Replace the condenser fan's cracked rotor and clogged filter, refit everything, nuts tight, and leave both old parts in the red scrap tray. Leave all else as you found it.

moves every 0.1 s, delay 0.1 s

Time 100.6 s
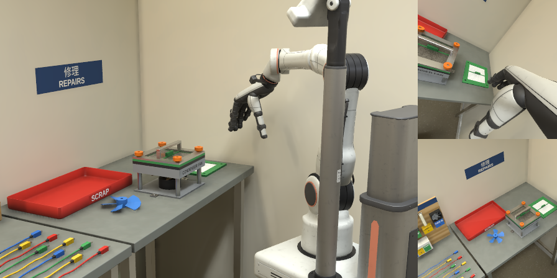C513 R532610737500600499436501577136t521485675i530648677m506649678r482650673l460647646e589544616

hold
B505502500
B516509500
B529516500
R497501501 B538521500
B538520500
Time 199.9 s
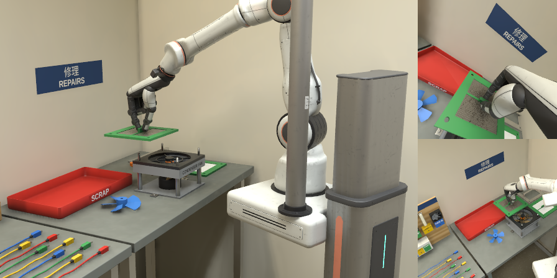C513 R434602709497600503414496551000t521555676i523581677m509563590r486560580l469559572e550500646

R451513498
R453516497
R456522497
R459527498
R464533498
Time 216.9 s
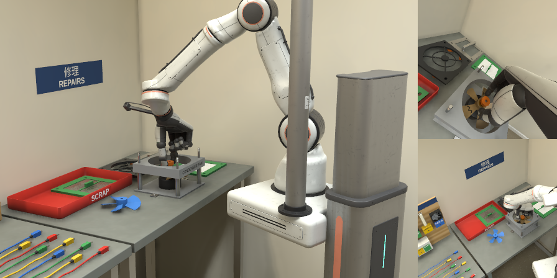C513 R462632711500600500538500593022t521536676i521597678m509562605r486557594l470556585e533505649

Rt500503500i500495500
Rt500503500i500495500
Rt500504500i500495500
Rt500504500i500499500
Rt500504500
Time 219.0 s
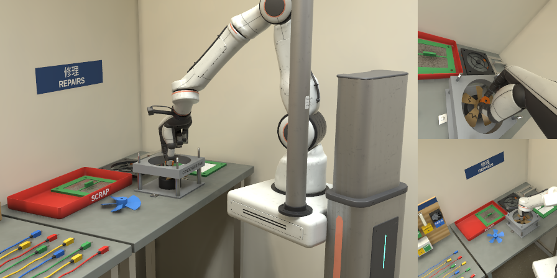C513 R462632711501600500462500592007t529547675i522588678m509563589r486559580l469559572e549500645

R500499500500478501500m500501500r499502500
R500499501500484501500i511446470
R500499501499490501500
R500499501499493501500
R500499502500494500500
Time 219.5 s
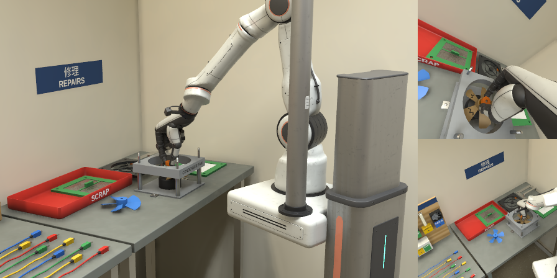C513 R462632710500600500431500573008t523547675i522589678m509564589r485561579l469560572e553500645

R500499501500494500500
R500499501499493500500
R500499502499494501500
R500500501500494500500
R499499501500494500500
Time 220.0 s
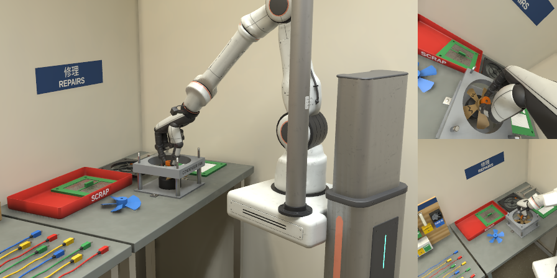C513 R462632711500600500424500565008t523547675i522588678m509564589r485561579l469560572e553500646

R499499502499494500500
R500499502499494500500
R499499501500494501500
R499499501500494501500
R499499502499495500500
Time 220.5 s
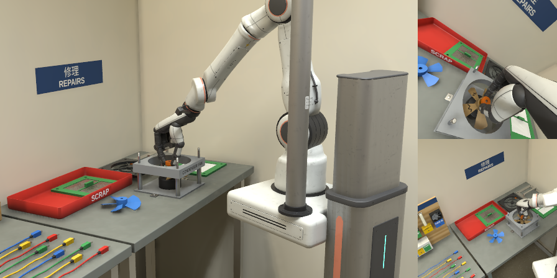C513 R462632711500600501416500554008t523547675i522588678m509564589r485561579l469560572e553500646

R499499502499493500500
R499499501500489501500
R499499501500486501500
R498499502499483500500
R498499502499480500500
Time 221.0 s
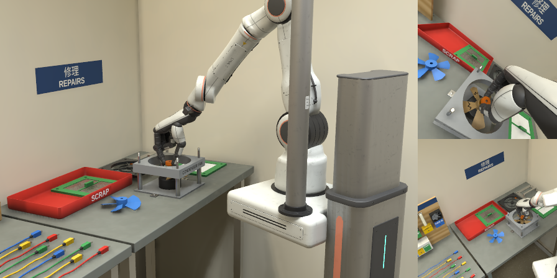C513 R463632711501600501407500537008t523547675i522588677m509564589r485561579l469560572e552500649

R498499501499481501500
R498499501499488501500
R498499501499496501500
hold
hold
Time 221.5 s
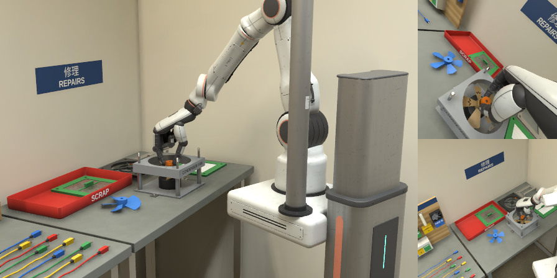C513 R463632711500600500401500516008t523547676i522588677m509564589r485561579l469560572e550501652

R498498501t500534486i506463484
Rt500508498i502491498
R498498501t500499500i499501500
R498498500i497502500
R499498500t500500499i498503499
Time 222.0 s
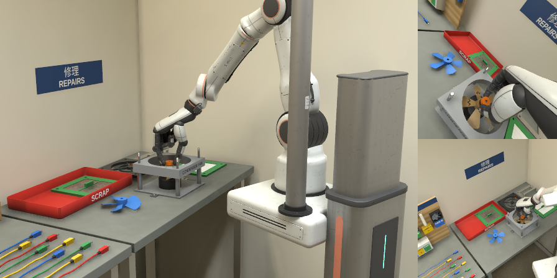C513 R462632711500600500401500516012t523543676i523589678m509564589r485561579l469560572e550501652

R499497500499500500500t500500499i499503500
R500493499499500497500t499494499i499507500m500500503r500499502l500499502
R502490499499500495500t499487500i499513501m500495506r500500505l501496504
R505491499498500493500t499482500i500517500m500499508r500498505l501498505
R507493499498500493500t500482501i500519500m499500509r500497509l501498508
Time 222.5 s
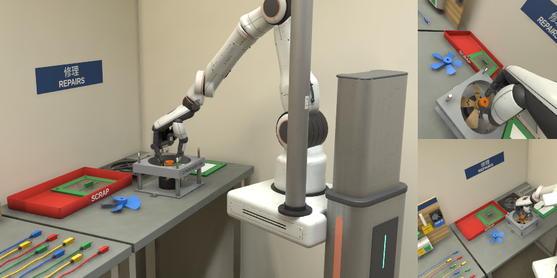C513 R463629711505600499401505516026t522533676i521600678m509561593r486560583l469557575e550501651

R508494498499500493500t500484501i500518500m499500509
R508495498499500494500t500484500i500518500m500500508r500501505l500500504
R508497499499500496500t500486500i500513500m500500505r500500503l501500502
R509499499i500506500r500500503l501500502
R509499498
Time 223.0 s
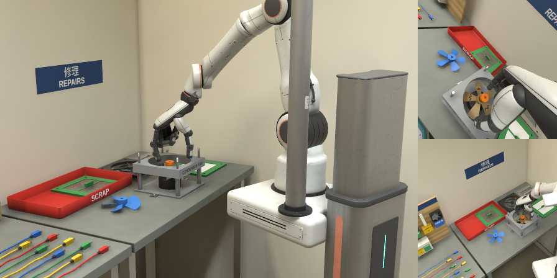C513 R467627710515599497402516516065t522508676i522627678m509562605r486558591l469556582e551501650

R508499498r500499502l501499502
R507501499
R505503499
R506504499
R508503498
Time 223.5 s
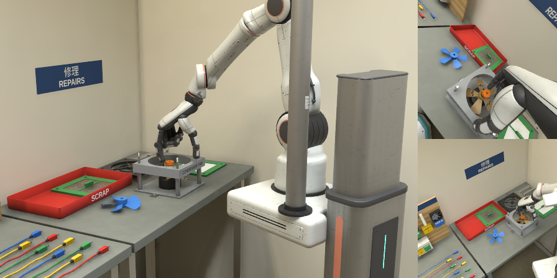C513 R471628710515599497402516516068t522505676i521627678m509562605r486557594l470555585e553500649

R509501492
R509500485
R513501484
R518501488i501491501
R521500497i500490501
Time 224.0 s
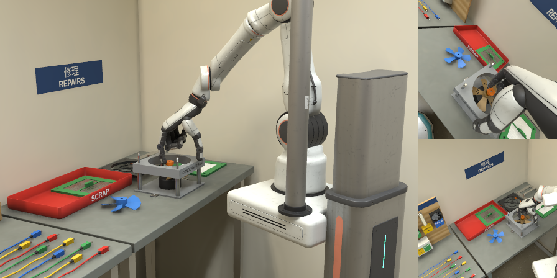C513 R474628705515599498402515516071t522505676i522634677m509562605r486557594l470555585e556499645

R521500507i499489501
R515499516
R507500521i498497500
R496500520i499503500
R488499516i500505500
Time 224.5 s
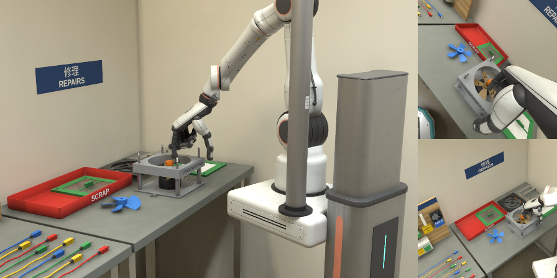C513 R482628709515599497402515515066t522505676i522622678m509562605r486557594l470555585e558499645

R484499507
R482499499i500507499
R483499490i501508499
R487499483i502508499
R495499478i503504500
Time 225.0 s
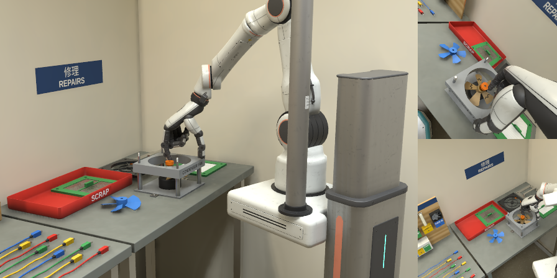C513 R474628712516599497403516516069t522505676i519630677m509562605r486557594l470555585e553500649

R504500479i503499501
R512500483i503496501
R518500488i502493501
R521500497i501491501
R521499506i499490501
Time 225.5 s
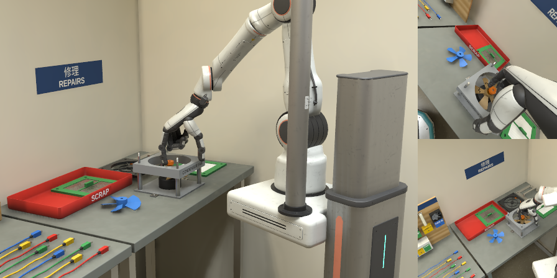C513 R476628704515599498402515516072t522505676i524634677m509562605r486557594l470555585e558499644

R515499515i498492501
R507499521i497495500
R497500520i497500500
R489500516i499503499
R483499508
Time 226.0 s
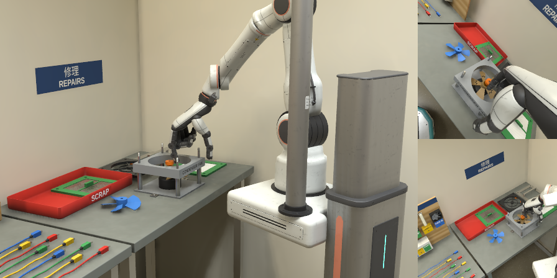C513 R481628712515599497402516515065t522505676i521622678m509562605r486557594l470555585e555500649

R482499499i500507499
R484499490i500508500
R487499484i502508500
R494499486
hold
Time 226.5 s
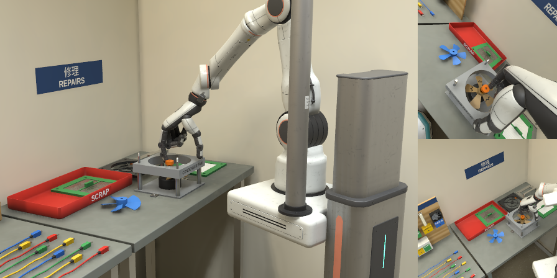C513 R473628711516599497403516516070t522506677i519631677m509562605r486557594l470555585e553500649

Ri502497501
R501500499i502495501
R501500498i501494501
R503500491i501493501
R507499484i500493501
